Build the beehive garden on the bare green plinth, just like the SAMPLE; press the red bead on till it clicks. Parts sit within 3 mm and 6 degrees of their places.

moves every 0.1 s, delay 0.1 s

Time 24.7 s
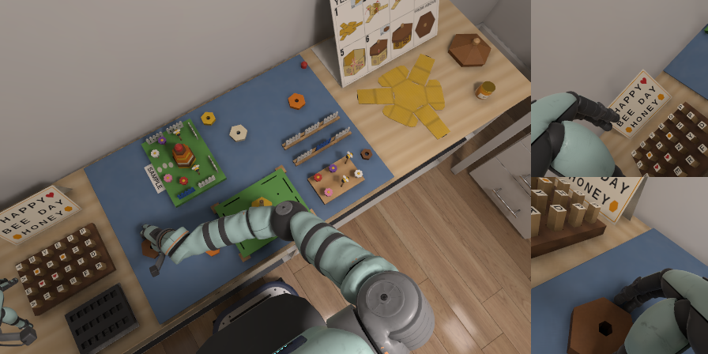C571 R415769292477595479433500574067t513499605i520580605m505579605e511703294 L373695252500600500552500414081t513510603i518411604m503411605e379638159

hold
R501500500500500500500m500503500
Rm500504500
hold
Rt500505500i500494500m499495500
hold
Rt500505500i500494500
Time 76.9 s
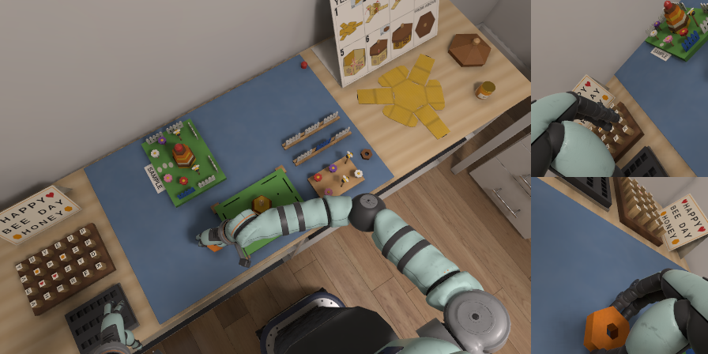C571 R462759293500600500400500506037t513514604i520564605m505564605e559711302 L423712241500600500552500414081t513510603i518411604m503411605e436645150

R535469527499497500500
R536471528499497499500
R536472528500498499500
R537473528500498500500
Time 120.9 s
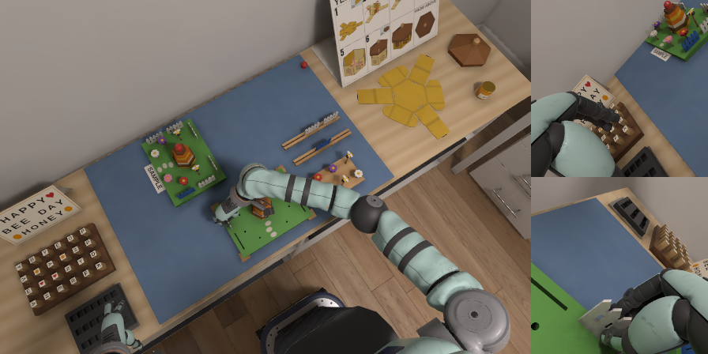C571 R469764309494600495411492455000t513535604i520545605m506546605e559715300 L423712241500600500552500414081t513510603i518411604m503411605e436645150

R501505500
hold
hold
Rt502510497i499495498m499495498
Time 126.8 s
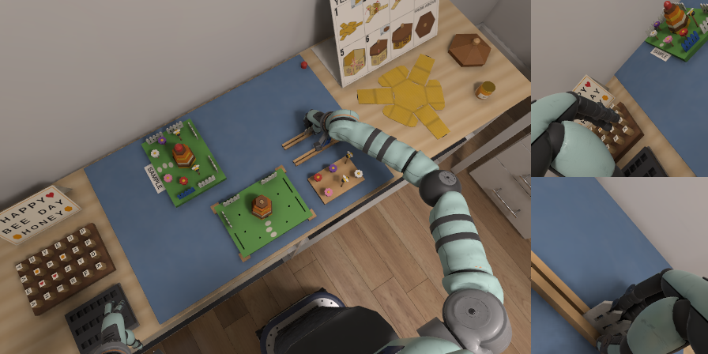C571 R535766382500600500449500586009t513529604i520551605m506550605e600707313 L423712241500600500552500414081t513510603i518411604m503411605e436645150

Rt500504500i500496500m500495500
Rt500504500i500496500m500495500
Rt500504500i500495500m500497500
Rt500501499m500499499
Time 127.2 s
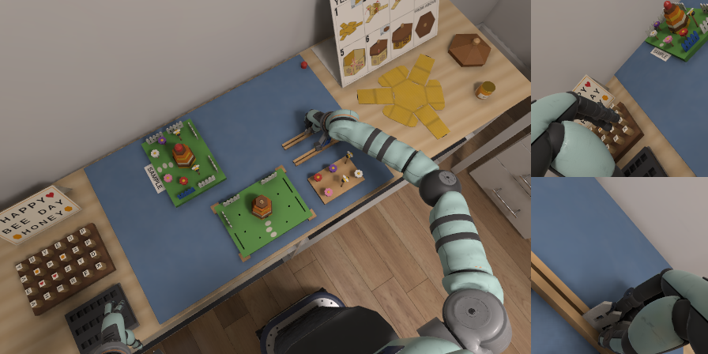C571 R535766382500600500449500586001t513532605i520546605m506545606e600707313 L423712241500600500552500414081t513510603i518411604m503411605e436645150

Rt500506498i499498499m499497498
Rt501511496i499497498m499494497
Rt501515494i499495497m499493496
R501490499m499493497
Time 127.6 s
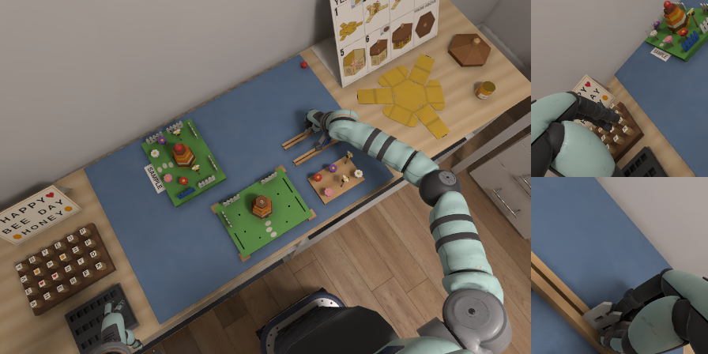C571 R535766382500600500449500586000t513533604i520545605m505545605e600707313 L423712241500600500552500414081t513510603i518411604m503411605e436645150

R501476499
R500463498t501513495i498494498
R499453497
R496449491499496500500e506475505
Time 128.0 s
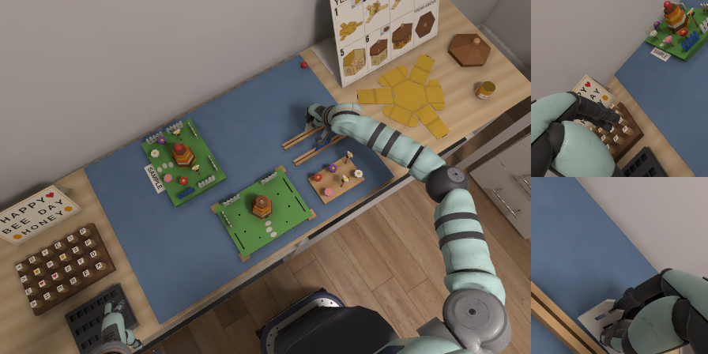C571 R534755382500600501449499586000t513534604i520545605m505545605e602703314 L423712241500600500552500414081t513510603i518411604m503411605e436645150

R490452482500491500500
R484463474500487500500
R480477467500484501500
R479488464500482501500
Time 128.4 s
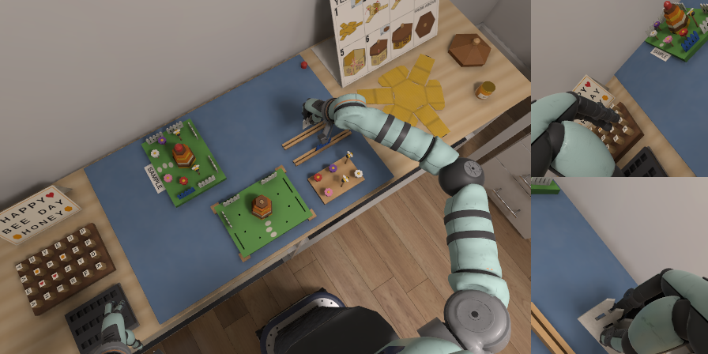C571 R530738375500600501439499579000t513534604i520545605m504545605e606694315 L423712241500600500552500414081t513510603i518411604m503411605e436645150

R479495463500481501500
R478499463500481501500
R477499463500481501500
R477499463499481501500
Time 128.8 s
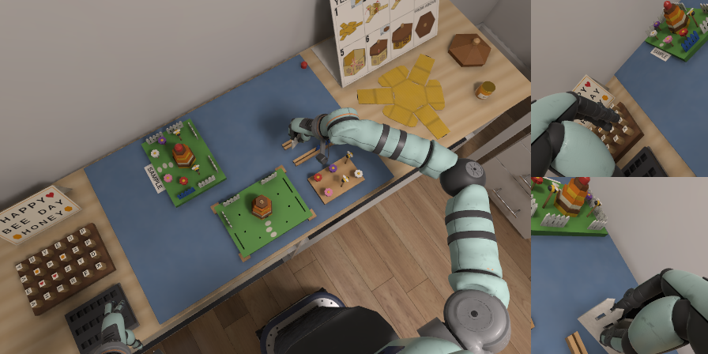C571 R519735358498600502417497556000t513534604i520545605m504545605e607694315 L423712241500600500552500414081t513510603i518411604m503411605e436645150

R478499463499481501500
R478499462500482501500
R478499463500482501500
R478499464500481501500
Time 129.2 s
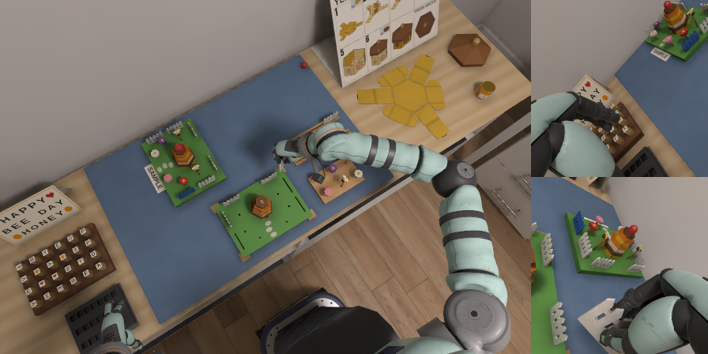C571 R508735341497600502405497531000t513534604i520545605m504545605e604696315 L423712241500600500552500414081t513510603i518411604m503411605e436645150

R478498463500481501500
R479498464499482501500
R479499464499482501500
R478499464500482501500
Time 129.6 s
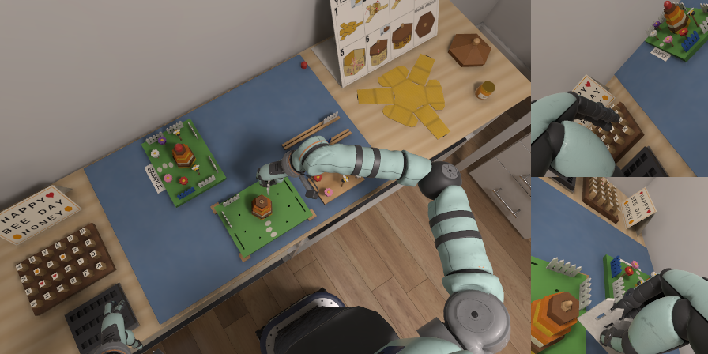C571 R499735328496600500400496506000t513534604i520545605m504545605e596699315 L423712241500600500552500414081t513510603i518411604m503411605e436645150

R478498464500482501500
R479499464499482501500
R479500464499482501500
R479505464500482501500
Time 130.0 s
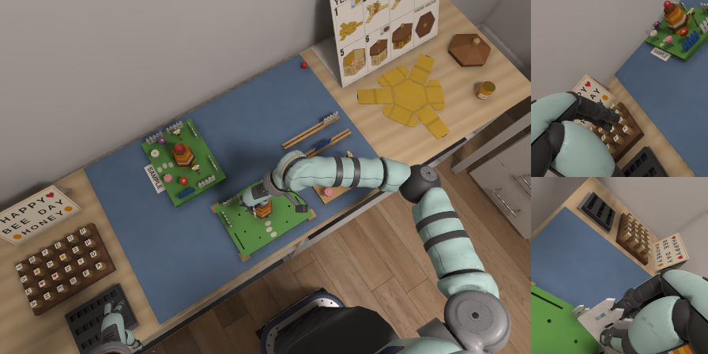C571 R488736310495600498403494475000t513534604i520545605m504545605e586701314 L423712241500600500552500414081t513510603i518411604m503411605e436645150

R479513464499482501500t500512495i498493497
R483525470499485501500
R489538479500489501500
R494543488500494501500
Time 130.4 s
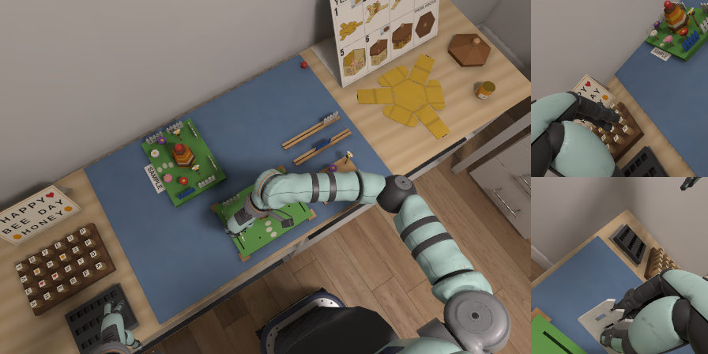C571 R479745296494600496413493452000t512534604i519545605m504544605e574707310 L423712241500600500552500414081t513510603i518411604m503411605e436645150

R499540495
R502528499
R502512499
hold
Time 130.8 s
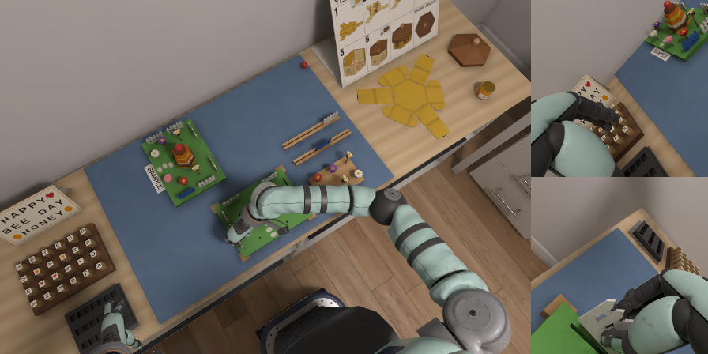C571 R478760294494600496414493449000t512534604i519545605m504544605e571717305 L423712241500600500552500414081t513510603i518411604m503411605e436645150

hold
hold
R501500499503497504500
R502502499506494507500
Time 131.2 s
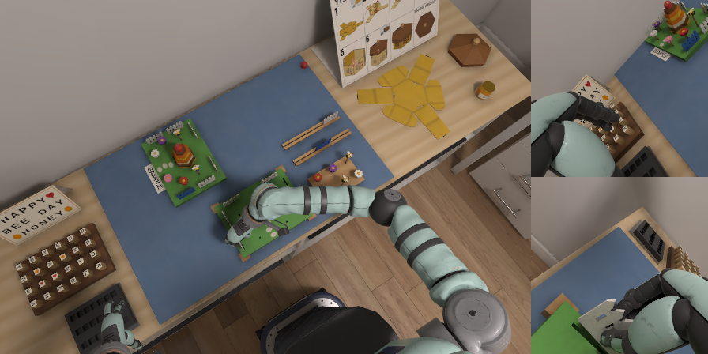C571 R477760293493600497415492448000t512534604i519545605m504544605e571717305 L423712241500600500552500414081t513510603i518411604m503411605e436645150

R502503499504496505500
R502503499
R503501501
R504500502
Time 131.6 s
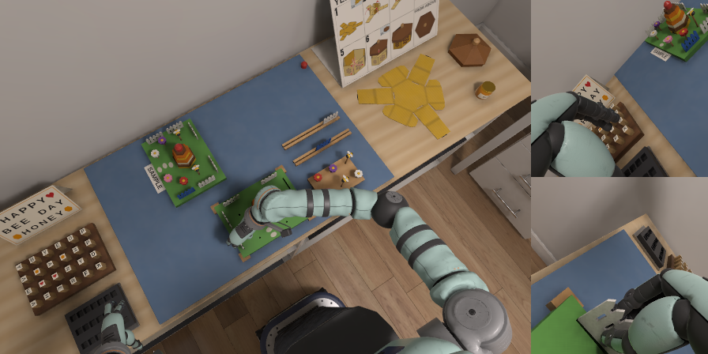C571 R478762293487599501418490444000t512534604i519545605m504544605e573720304 L423712241500600500552500414081t513510603i518411604m503411605e436645150

R503500499
R501500497
R500501499497500498500
R500501501495500497500
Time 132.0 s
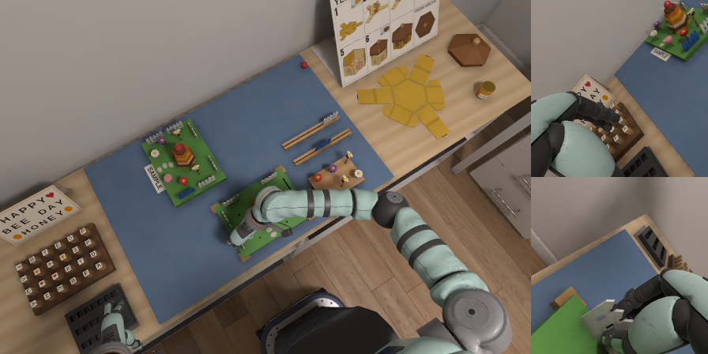C571 R478763293488599500418490444000t512534604i519545605m504544605e574720304 L423712241500600500552500414081t513510603i518411604m503411605e436645150

R500499500496500498500
hold
hold
R501502500
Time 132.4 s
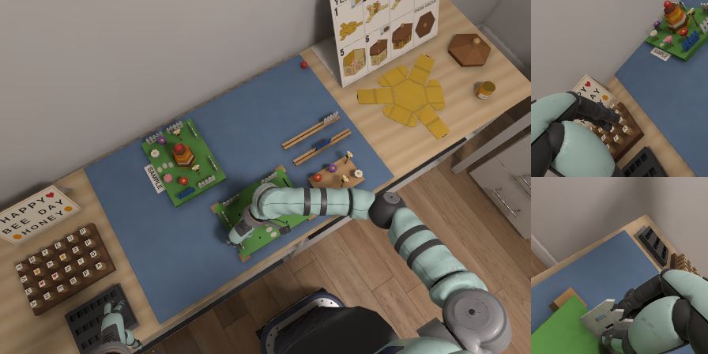C571 R478763293491599495418490444000t512534604i519545605m504544605e572720303 L423712241500600500552500414081t513510603i518411604m503411605e436645150

R501505500
R501503500
hold
hold
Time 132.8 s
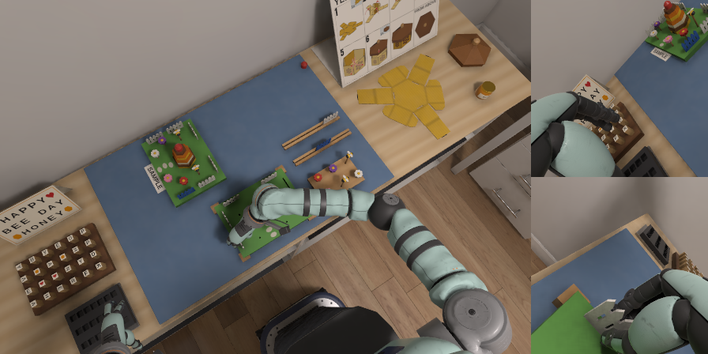C571 R478765293491599495418490444000t512534604i519545605m504544605e572720303 L423712241500600500552500414081t513510603i518411604m503411605e436645150

Rt500509497i500495498m500495497
Rt500503499i500498499m500498499
Rt500499500i500501500m500501500
Rt500499500m500501500
Rt500498500i500502500m500502500
Rt500498500i500502500m500502500
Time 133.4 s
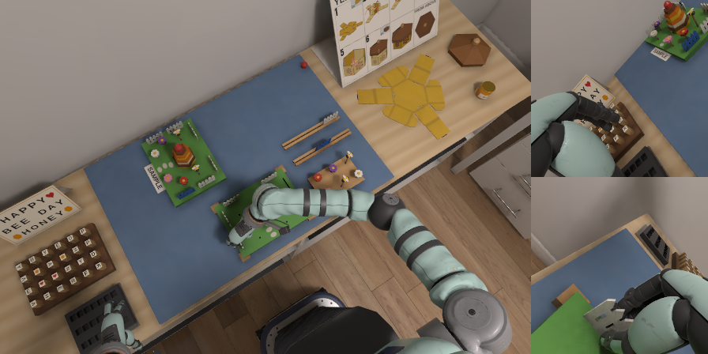C571 R477765293491599496418490444001t512532604i519546605m505546606e572720303 L423712241500600500552500414081t513510603i518411604m503411605e436645150

Rt500494500i500506500m500506500
Rt500493500m500506500
Rt501492500
Rm501502500
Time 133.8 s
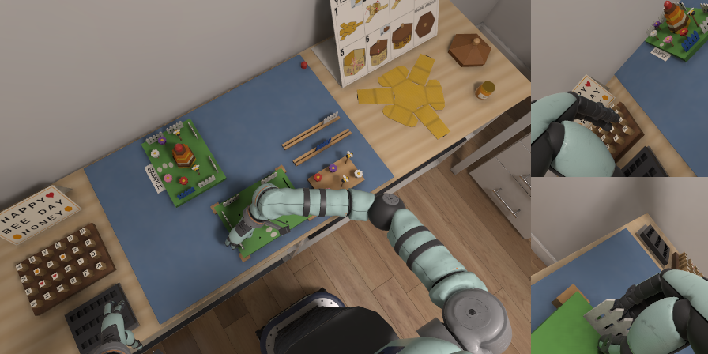C571 R477765293491599496418490444011t512528604i519552605m505551605e572720303 L423712241500600500552500414081t513510603i518411604m503411605e436645150

R501497499t501495501i501500500
R501488499
R502475500t500500501
R502464500t500503500
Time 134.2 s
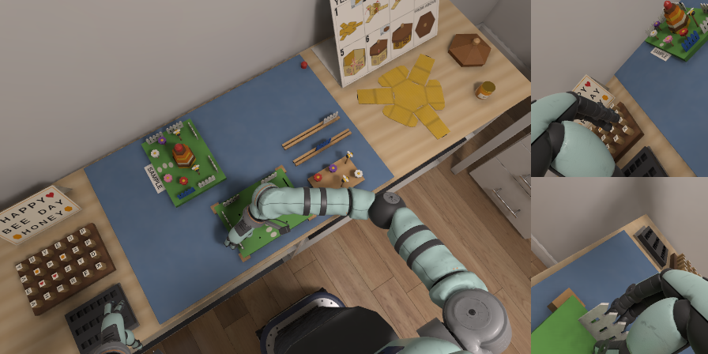C571 R477762293491599496418490444018t513522605i520552605m505553605e572719303 L423712241500600500552500414081t513510603i518411604m503411605e436645150

R503458501
R508454509500504500500
R514455517500508499500
R521466526500513499500
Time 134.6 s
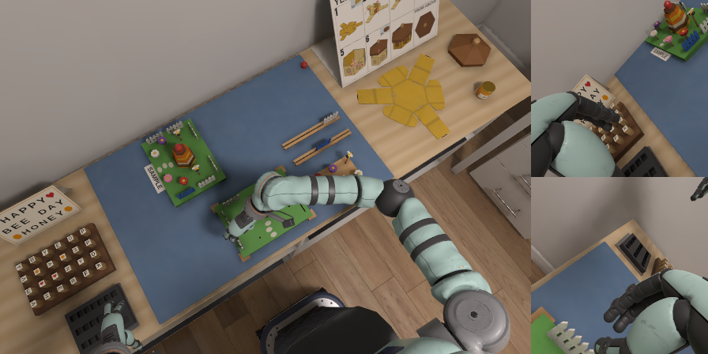C571 R480743296491599497415490448015t513525605i520552605m506553605e574710309 L423712241500600500552500414081t513510603i518411604m503411605e436645150

R527479535500517499500
R529490538500518499500
R529496538500518499500
R529498538500518499500
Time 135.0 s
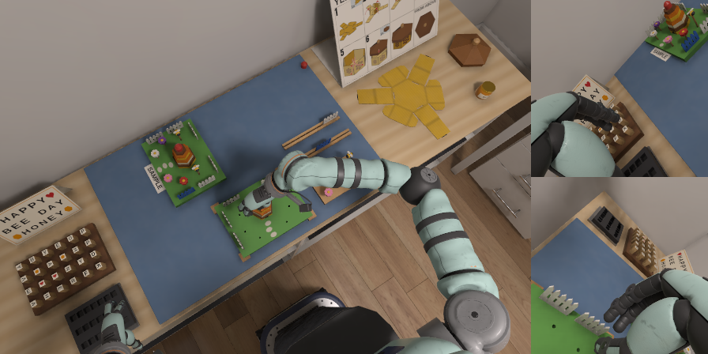C571 R491736312491600499405491471015t513525605i520552605m506553605e587703314 L423712241500600500552500414081t513510603i518411604m503411605e436645150

R529499538500518498500
R529499538500518498500
R529499538500519499500
R529499537500519499500
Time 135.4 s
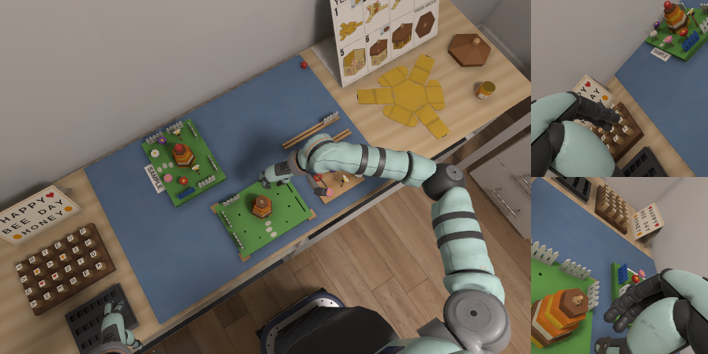C571 R504736329494600501400494499015t513525605i520552605m506553605e599700315 L423712241500600500552500414081t513510603i518411604m503411605e436645150

R529498537500518499500
R529498538500518499500
R529499538500519498500
R529499538500518498500
